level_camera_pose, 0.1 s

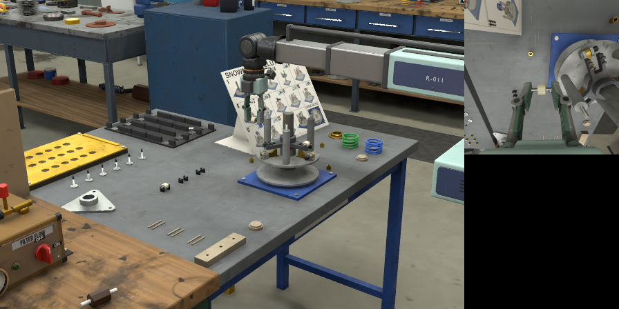R 55 625 1915, -1 100 0, 82 0 -58, 34. Base. Camera 795, -1 36 93, 100 2 0
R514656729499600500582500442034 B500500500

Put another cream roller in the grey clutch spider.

R532659723500600500596500473023
